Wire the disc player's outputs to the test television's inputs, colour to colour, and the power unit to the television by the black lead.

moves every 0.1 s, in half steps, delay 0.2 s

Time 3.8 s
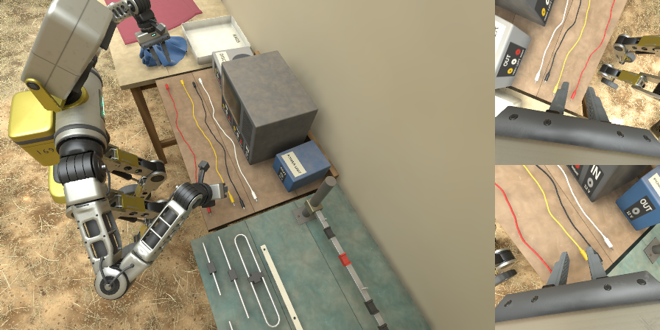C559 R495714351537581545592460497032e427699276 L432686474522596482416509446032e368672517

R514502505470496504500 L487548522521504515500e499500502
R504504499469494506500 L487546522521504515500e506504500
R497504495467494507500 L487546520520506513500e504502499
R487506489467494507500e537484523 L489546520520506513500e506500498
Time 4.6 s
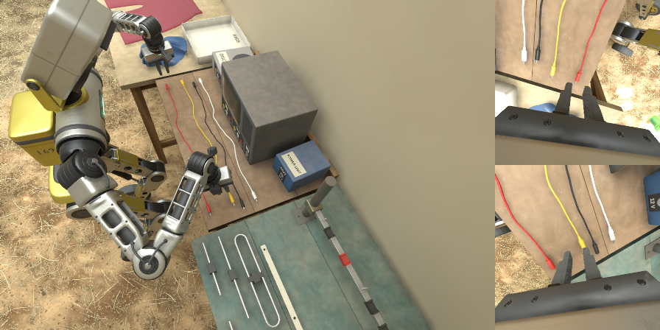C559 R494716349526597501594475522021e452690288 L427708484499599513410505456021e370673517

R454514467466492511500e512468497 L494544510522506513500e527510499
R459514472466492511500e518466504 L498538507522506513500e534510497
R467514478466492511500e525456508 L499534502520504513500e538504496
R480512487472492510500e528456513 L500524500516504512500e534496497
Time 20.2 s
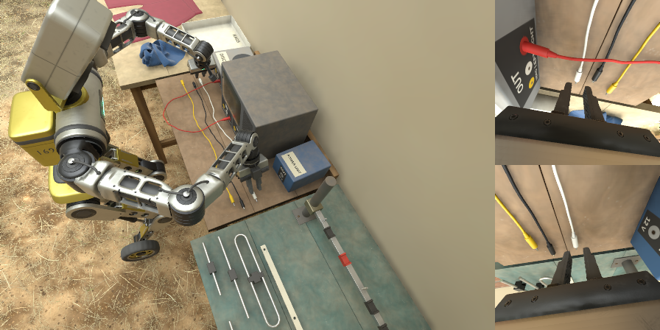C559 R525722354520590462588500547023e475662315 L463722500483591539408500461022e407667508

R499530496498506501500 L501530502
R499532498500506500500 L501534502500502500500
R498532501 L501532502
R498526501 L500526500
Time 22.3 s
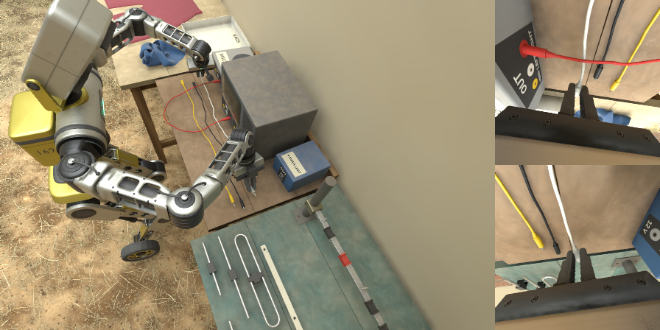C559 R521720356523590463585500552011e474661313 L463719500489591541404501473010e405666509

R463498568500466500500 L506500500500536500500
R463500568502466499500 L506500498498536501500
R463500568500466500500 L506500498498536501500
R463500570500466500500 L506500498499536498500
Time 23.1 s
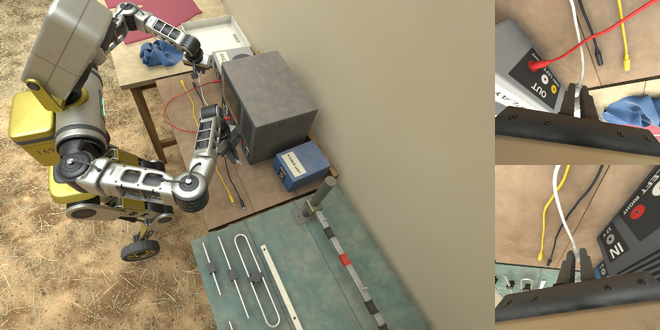C559 R505716383538590478550500587011e477658323 L466716500511591541404500526010e397663513

R467500571502466499500 L506500498500536500500
R469500570500466500500 L506500498500536500500
R471500570500466500500 L506500500500536500500
R472500572500466500500 L506500500500536500500
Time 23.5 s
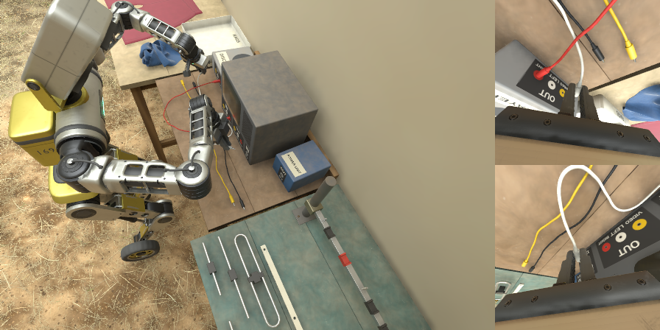C559 R498716398542590489526500596011e478658333 L467716500522590537414500552010e392663515

R472500572500466500500 L506502498500536500500
R472504572500466500500 L506504500498536501500
R474506571502466499500 L506506500498536501500
R476508571502466499500 L506508500500536500500
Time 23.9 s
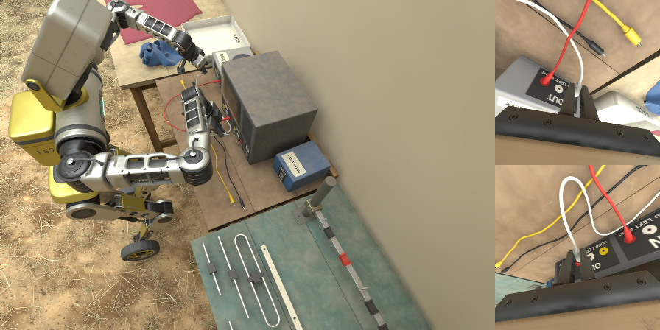C559 R491716415544590501498500600011e478658345 L469716500532590528434500575010e386664516

R480510563500468500500 L504508499499536498500
R486510554500468500500 L504508499500536500500e481494505
R496506538500474500500 L504506499500530500500
R502504524500480500500 L502502499500520500500
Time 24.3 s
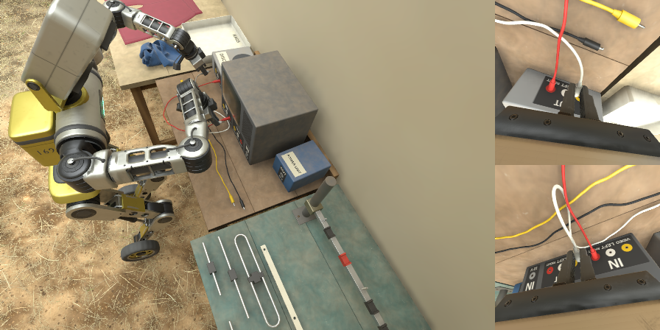C559 R486718430542590511474500596011e476660354 L470718500538591518456500590010e382664517

R503502512 L500502500500510500500
hold
hold
L500500500500500500500
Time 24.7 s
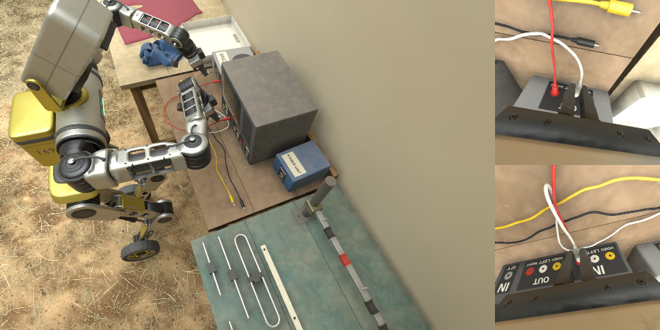C559 R486719434541590516462500593011e476660355 L470718500540590513468500595010e380663517

R500500500
R500500506 L502504499
R500500515 L504508499
R499502525 L509512495
R498506532 L513514494
R500514531 L514516498
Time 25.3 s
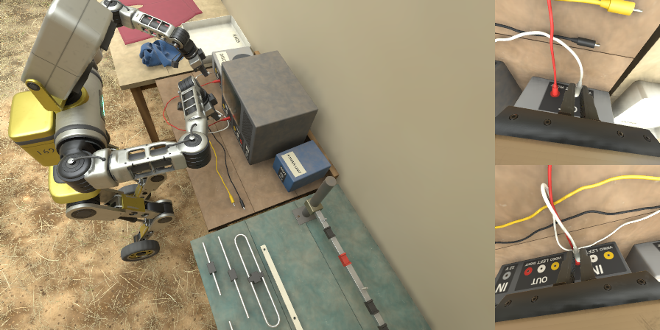C559 R486719436541590516462500593011e475660358 L471719500540590513468500595010e381664517

R502520524 L513514501
R507520517 L513508501
R509514510 L513504501
R510506506 L511502503
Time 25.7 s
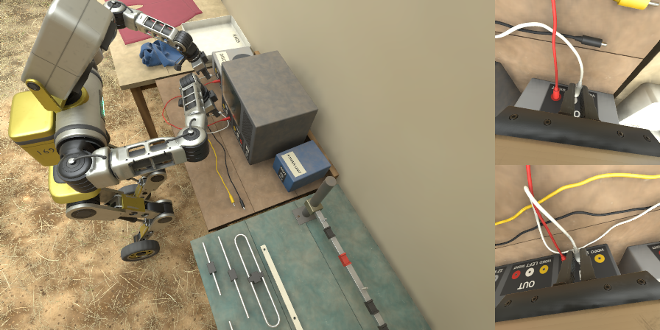C559 R486722442541590516462500593011e474662363 L474722499540591513468500595010e384665516

R509502504 L509500504
R509500504 L509500504
R509500504 L511500503
R512500505 L514500505
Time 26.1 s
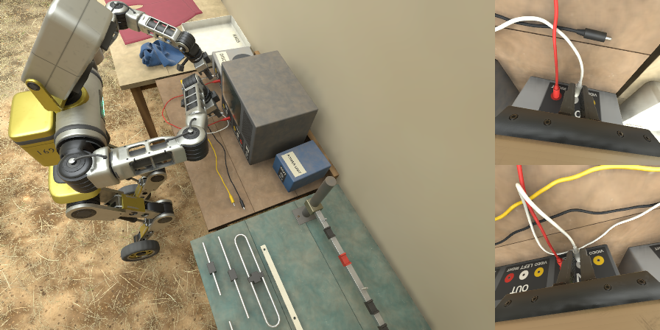C559 R489723444541590516462500593011e473663364 L476723500540591513468500595010e386665516

R516500506 L514498505
R519498507 L516498506
R521498507 L519498507
R523498508 L519498507
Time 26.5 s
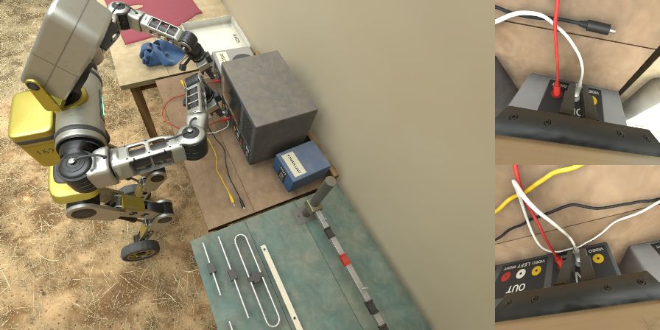C559 R491723445540590516462500593011e473663365 L478723500540591513469500595010e389665515

R527498509 L523498508
R525498510
hold
hold
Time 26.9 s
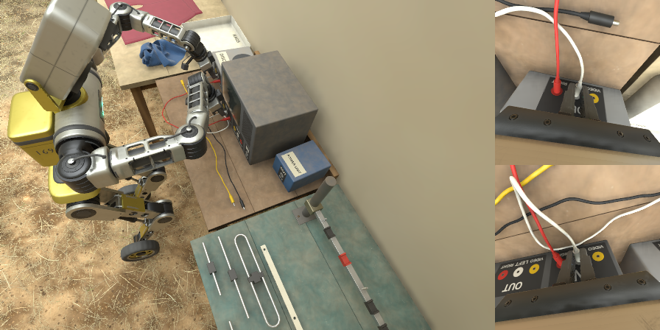C559 R492723445539591515462501593011e473664366 L480723501539591513468500595010e391665515

R509500504 L507500502
R502500499503500495512 L500500500501500496512
R500500500
L498502499
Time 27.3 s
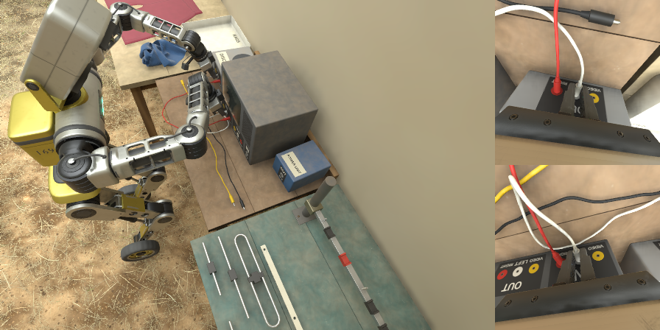C559 R492723445539591516462501593011e473663365 L480723501539591513468500595010e390665515

L498500499
hold
R498492499 L498492501
R495484495 L493484498
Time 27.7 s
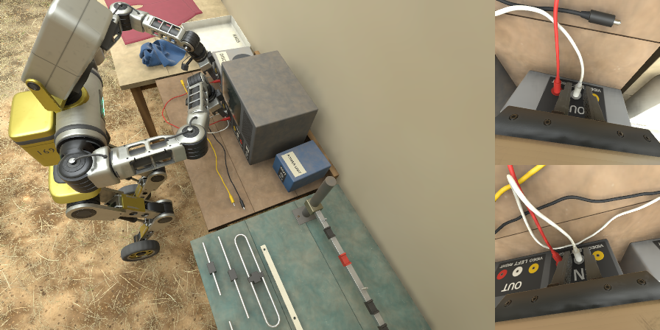C559 R492723445541590516462500593023e473663365 L480723501540591513469500595022e390665515

R490474494502502499500 L489474497500498500500
R489468489500506500500 L486470495500494500500
R491468475500516500500 L482470496500484500500
R496474462501526502500 L478474496500472500500
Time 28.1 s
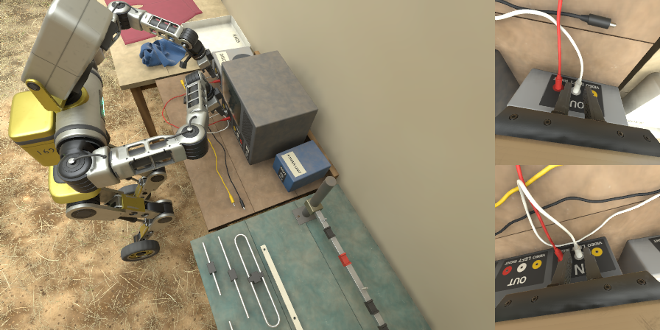C559 R490718444541590516464500593023e473660364 L478718500540591514467500594022e388664516

R504484445501532502500 L476484494500464500500
R508494431500536500500 L472494495501462502500
R512500420498536501500 L470500496501462502500
R512500416499536502500 L470500496500462500500
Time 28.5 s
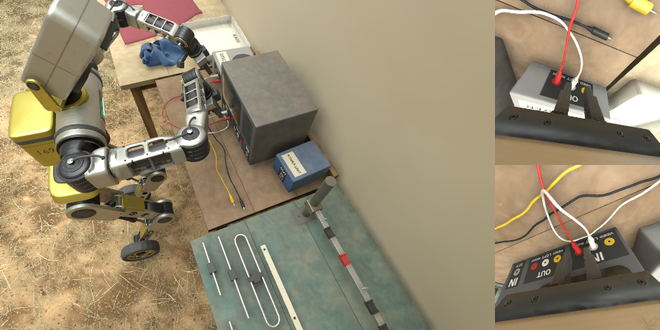C559 R491714433543590507486500599023e475658358 L473714499535591523445500584022e387663516

R512500416501536502500 L470500496500460500500
R514500415500538500500 L470500496500460500500
R514500413498538501500 L470502496498462501500
R512500414498536501500 L468502496499462502500e508494500
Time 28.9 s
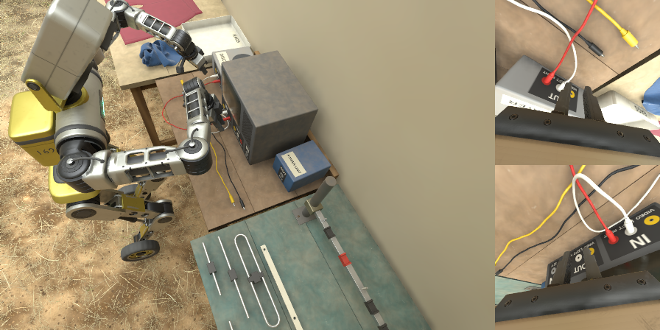C559 R493714415543590495513499599023e477657346 L466714499527591532423500564022e388663516

R512500414500536500500 L468500496501462502500e508494498
R514502413500536500500 L470500496500462500500e508496498
R514502413499536502500 L470502496498460501500
R512500416499536502500 L470500496498460501500
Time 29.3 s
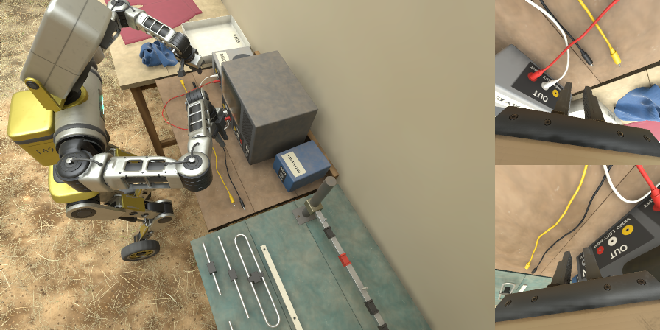C559 R496714396540590484539499592023e478657333 L459714498517591538408500540022e389662515

R512500416500536500500 L470500496500462500500
R514502415500536500500 L468500496500462500500
R514504413500538500500 L468502496500460500500
R512508414500538500500 L470508496501460502500
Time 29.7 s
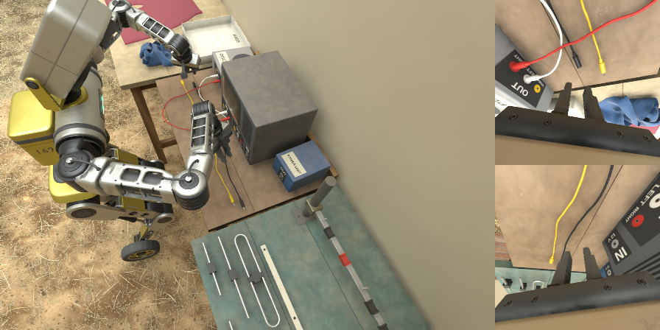C559 R499714378533591474562500578023e476657320 L453714497505591541401500512022e390662515

R512516416500536500500 L470516496501462502500
R513524418501536502500 L470522498500462500500
R511528427501536502500 L472526497498462501500
R509526440500534500500 L479524498498462501500
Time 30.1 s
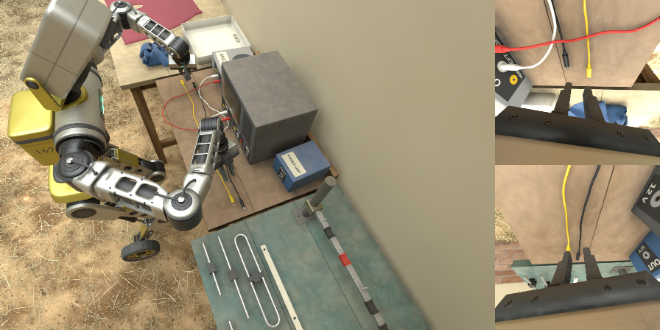C559 R501717362526591467579500561023e473658311 L447717496494591541401500487022e391664515

R507518459498528501500 L485518498500468500500
R503512474498522501500 L491512498500478500500
R501506489 L496506499500490500500
R501502498
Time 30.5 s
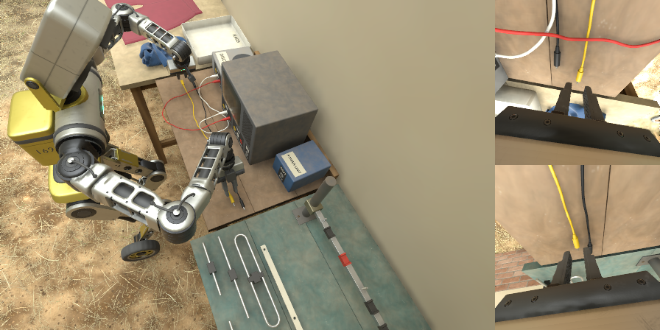C559 R503722350516591462592500540023e470662303 L443721496484591537408500461022e391666515

L500500500500500500500
hold
R500502500 L500502500
R500508500 L500510500
R500518500 L501518502500502500500
R502528499 L501528502500504500500
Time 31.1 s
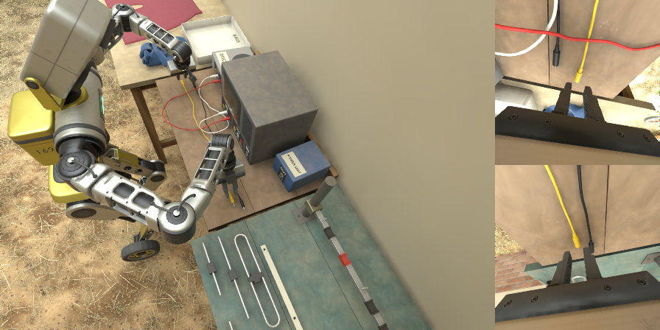C559 R503722349516591461592500539023e470662303 L442722496483591537409500460022e391667515

R502534499 L499534502
R500532500 L501532502
R500526500 L500526500
R500516500 L500518500
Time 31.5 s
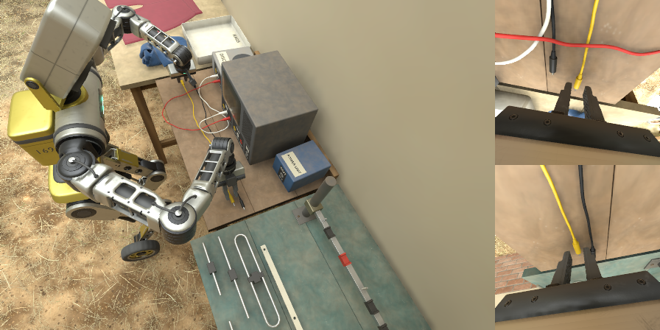C559 R503729349516591461592500539023e470665304 L442728496484591537408500461022e391669514

R500508500 L500510500
R500504500
hold
R500504500500500500478 L500502500500502500478
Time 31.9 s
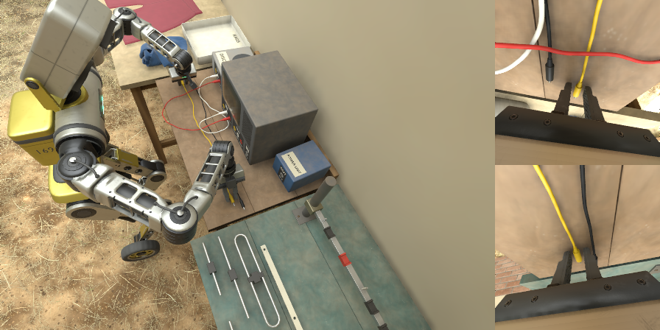C559 R503731349516591461592500539022e470666304 L442731496484591537408500461022e391670514

hold
hold
hold
R502500499 L500500500
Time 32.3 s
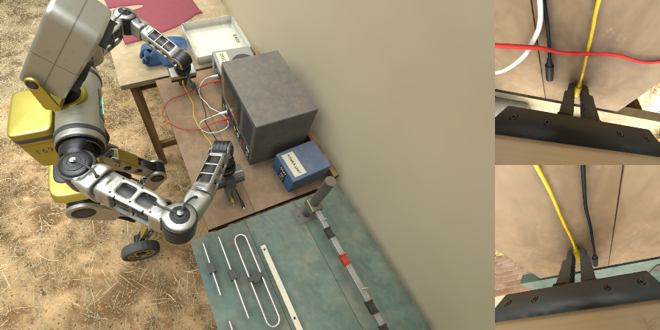C559 R503731349516591461592500539011e470666304 L442731496485591538408500462010e391670514

R502488499 L500488500
R500472500 L500470500e501480502
R498452507502494499500 L502452501500506500500e497478503
R496440518500486500500 L505442503500516500500e491478505
R492442533500476500500e506470513 L509444504500526500500
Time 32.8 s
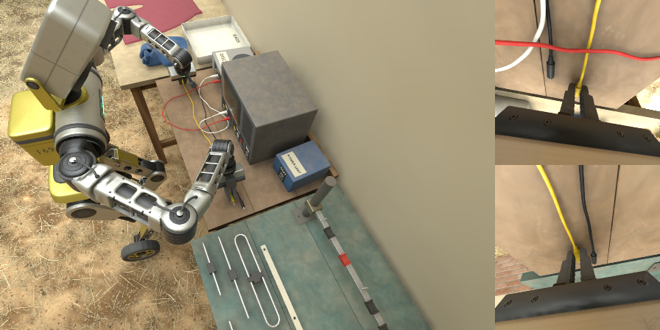C559 R503729349516591461592500539011e470665304 L442729496484591538408500462010e391668515

R488454549500468500500e510474520 L512454505500532500500
R486472564500464500500e514482536 L519472507500536500500
R485490575500464500500 L521490509500536500500
R483498581498466501500 L523498510500536500500
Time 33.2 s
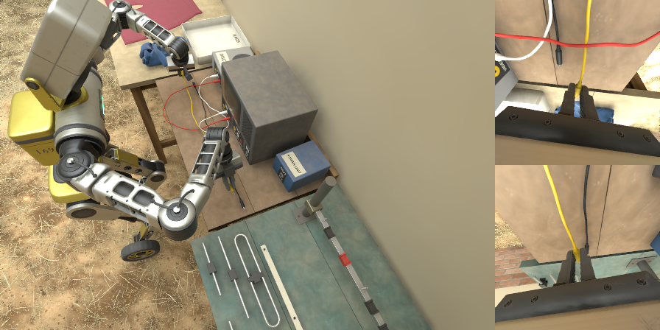C559 R502716357524591466583500556011e472658308 L445716497493591540402500482010e389663515

R483496581500466500500 L523496508500536500500
R483500581502466499500 L521500509500538500500
R483502581502464501500 L521502509500538500500e486492504
R481502582501464502500 L523502508500536500500
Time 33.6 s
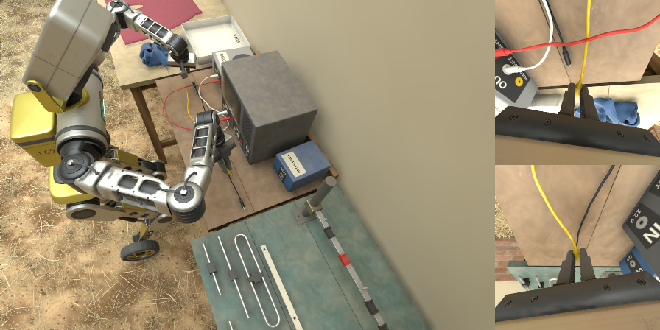C559 R498715375532591472566500576011e476658319 L449716499503591540400500509010e387664516

R482502579500466500500 L523500510499536498500
R483502581500466500500 L521502509500536500500
R483498581500466500500 L521500509500536500500
R482498579502464499500 L523500508500536500500
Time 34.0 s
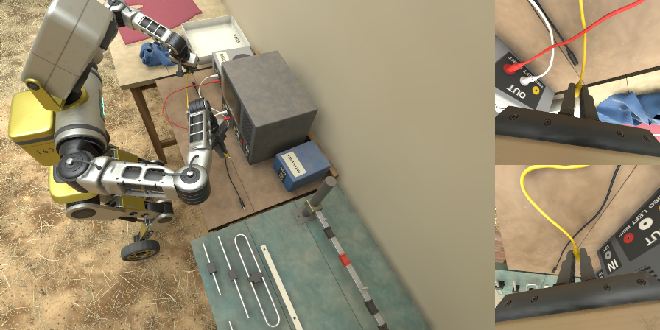C559 R494716392537591482544500590011e478657332 L454716501515591538407500536010e384663517

R482500579502464499500 L523500508499538498500
R483500581500466500500 L523500508499538498500
R481500582500466500500 L522500511500536500500
R481502582502464499500 L521500509500536500500
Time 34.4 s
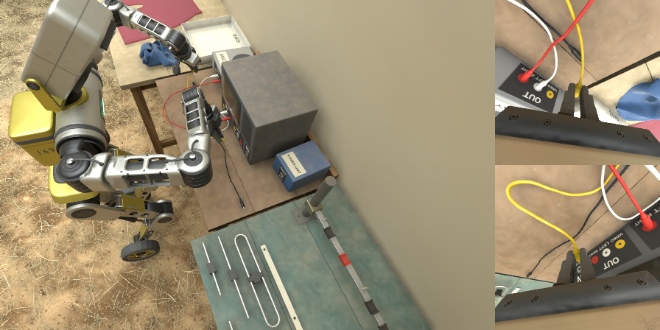C559 R490716409541591492519500598011e478657344 L459716503525591533420500560010e381663517

R482504579502464499500 L523502508500536500500
R484506579500466500500 L521506509500536500500
R484508579500466500500 L521508509500536500500
R483510569502464499500 L519508507500538500500
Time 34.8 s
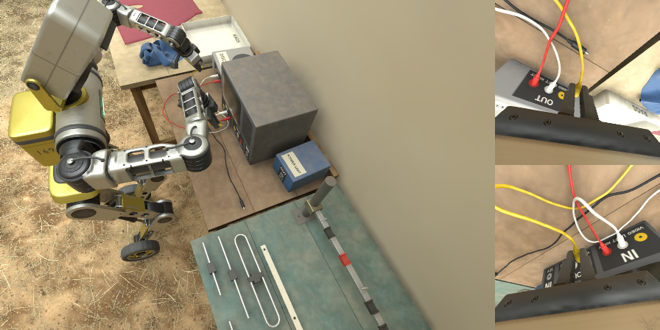C559 R486716427541591503493500600011e476658356 L464716505532591525439500579010e379663517

R486508556502466499500 L516508506500536500500
R492506538500472500500 L511506503500528500500
R496504524500480500500 L507504502500520500500
R499502511 L502500501500512500500
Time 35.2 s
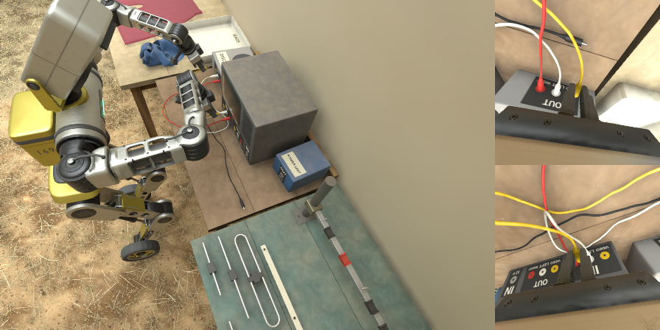C559 R483718441539591513468500595011e474659363 L468718506538591515462500592010e378664517

hold
R500500500500500500500
hold
R500500500 L500500500
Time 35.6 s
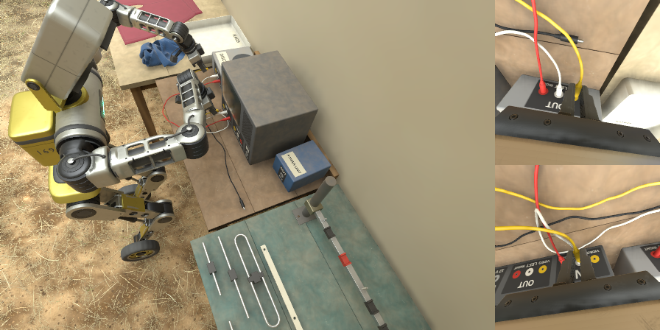C559 R483718443538591516462500593011e473660363 L468718506539591513469500595010e377664518

R500500506 L502504501
R497500513 L504508501
R496504524 L507514502
R498506532 L509516504
R502514531 L512516505
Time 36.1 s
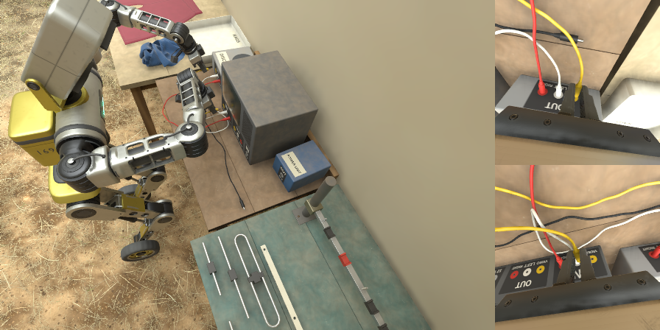C559 R482719446538591516462500593011e472660366 L469720507539591513469500595010e378664517

R503520526 L512514505
R507520517 L512508505
R509514510 L512504505
R510506506 L511502503
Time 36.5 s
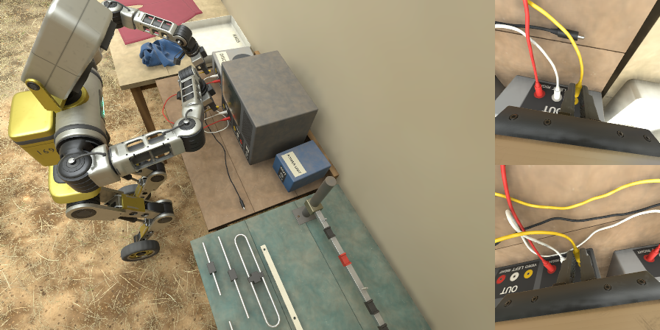C559 R483722451538591515462500593011e470662371 L472722508538591513469500595010e380665517

R509502504 L509500504
R509500504 L509500504
R510500506 L509500502
R512500505 L511500503
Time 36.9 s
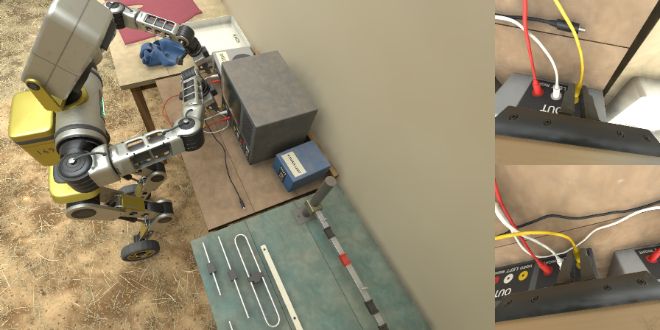C559 R485723452538591516462500593011e470663372 L474723509539591513469500595010e382665517

R514500507 L516498504
R519498507 L518498505e516492498
R521498509 L521498507
R523498508 L523498508
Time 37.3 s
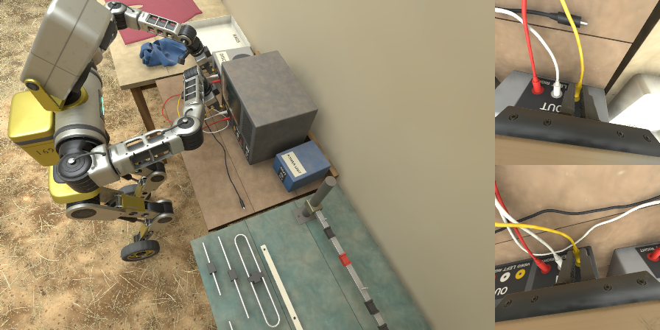C559 R487723453538591515462500593011e469663373 L476723509538592513469500595010e385665516

R525498510 L525498510
R523500510 L523498508
hold
L518498505
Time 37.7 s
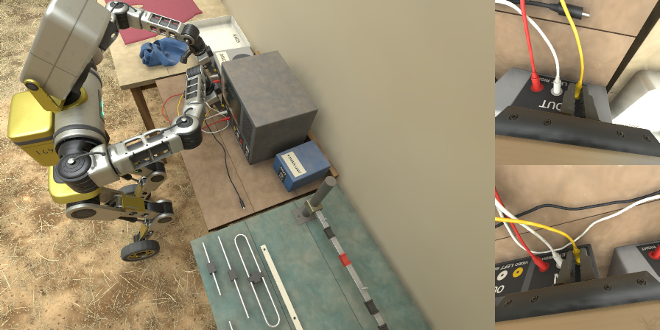C559 R488723454537592514462500593011e468664374 L477723510536592512469500595010e387665516

hold
R519500507 L516498506
R509500504 L509500504
R502500499503500495512 L502500499500500494512
R500500500 L500500500501500496500
hold
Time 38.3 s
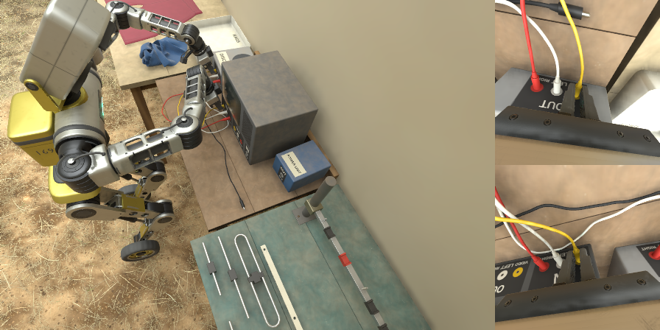C559 R488723454537592515462500593011e469663374 L477723510537592512469500595010e386665516

hold
R498498499
R498492499 L498492499
R495482497 L493482498
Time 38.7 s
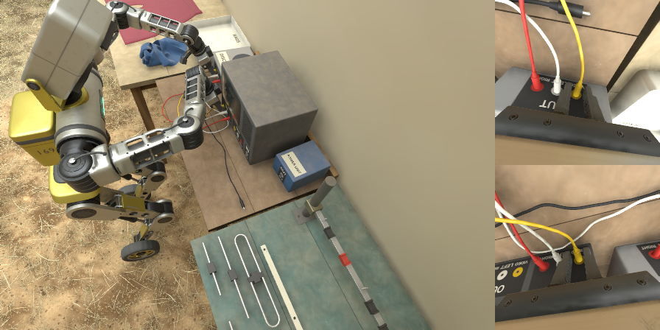C559 R489723454538591515462500593023e469663374 L477723510538591513469500595022e386665516

R490472494 L489472497500498500500
R491464488500506500500 L486466495500494500500
R495464474500516500500 L486466493500484500500
R501470458500528500500 L485470492500472500500
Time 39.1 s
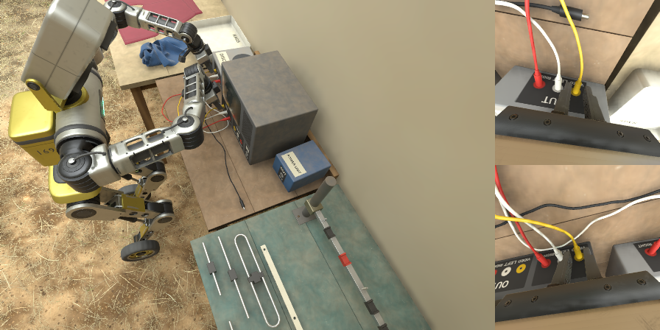C559 R487718453539591515462500593023e470660372 L475718509538591513468500595022e383663517

R510482437500534500500 L485482490500466500500
R516494421500536500500 L486494487500464500500
R523500411500536500500 L486500485500462500500
R526502406500538500500 L486500485500462500500
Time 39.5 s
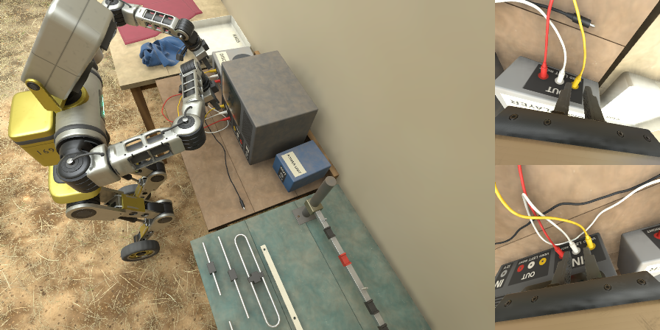C559 R488713442541591507482500598023e473657365 L472713507535591521449500586022e384662517

R526502404500538500500e519506433 L484500486500462500500
R525500402500536500500 L484500486500462500500
R525500402498536501500 L484500488502462499500
R526500404498538501500 L484500486500462500500
